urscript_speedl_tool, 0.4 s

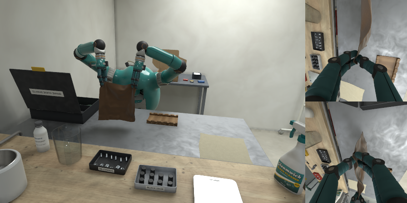R -299 339 1176, 10 94 -32, 16 31 94, 0, tips 0 -7 147, 12 5 148, -12 6 147. L -96 337 1139, -17 94 -29, 15 31 94, 0, tips 0 7 147, 12 -3 148, -12 -4 148. Base. Camera 621, 1 36 93, 100 -3 0

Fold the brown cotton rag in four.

speedl(in_tool([0.000, 0.000, 0.000, 0.00, 0.00, 0.00]), a=5) # right
rq_move(255) # right
set_thumb([0.000, 0.000, 0.000]) # right
set_index([0.000, 0.000, 0.000]) # right
set_middle([0.000, 0.000, 0.000]) # right
speedl(in_tool([0.000, 0.000, 0.000, 0.00, 0.00, 0.00]), a=5) # left
rq_move(255) # left
set_thumb([0.000, 0.000, 0.000]) # left
set_index([0.000, 0.000, 0.000]) # left
set_middle([0.000, 0.000, 0.000]) # left
set_base([0.000, 0.000, 0.000])
